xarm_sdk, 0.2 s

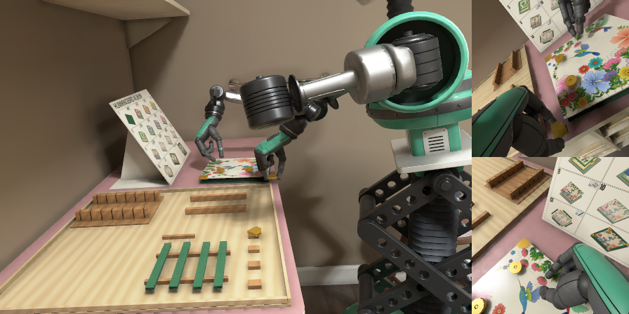R 607 -93 55, -52 26 -81, 79 51 -35, 5, tips 15 32 125, 16 61 126, 6 44 74, -10 40 66, -22 39 60. L 410 11 28, 3 0 -100, -96 -29 -3, 16, tips 15 -18 125, 16 -54 126, 6 -45 62, -10 -43 55, -22 -42 51. Base. Camera 150 1081 385, 31 -92 -26, -95 -30 -7
right.set_servo_cartesian([607.2, -93.3, 55.1, -156.8, -28.1, 111.5])
right.set_gripper_position(44)
right.move_thumb(15.3, 32.3, 125.0)
right.move_index(15.8, 60.9, 125.6)
right.move_middle(6.2, 43.7, 74.1)
right.move_ring(-9.9, 40.0, 66.1)
right.move_little(-21.7, 38.7, 59.9)
left.set_servo_cartesian([409.6, 10.9, 28.4, -178.5, -0.2, -73.3])
left.set_gripper_position(143)
left.move_thumb(15.2, -18.2, 124.7)
left.move_index(16.3, -53.6, 125.6)
left.move_middle(6.3, -45.1, 62.4)
left.move_ring(-10.0, -43.2, 55.5)
left.move_little(-21.6, -41.6, 50.9)
base.move(0.0, 0.0, 0.0)

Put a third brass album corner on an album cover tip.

right.set_servo_cartesian([607.3, -93.2, 55.1, -156.8, -28.1, 111.5])
right.set_gripper_position(49)
right.move_thumb(15.1, 32.3, 125.0)
right.move_index(15.0, 60.6, 125.5)
right.move_middle(6.1, 43.7, 73.8)
right.move_little(-21.5, 38.7, 59.9)
left.set_servo_cartesian([411.0, 9.3, 27.1, -178.5, -0.2, -74.3])
left.set_gripper_position(6)
left.move_thumb(18.7, -48.4, 116.6)
left.move_index(21.3, -28.7, 113.2)
left.move_middle(6.6, -44.6, 62.6)
left.move_ring(-10.3, -42.7, 55.6)
left.move_little(-20.8, -40.9, 51.5)
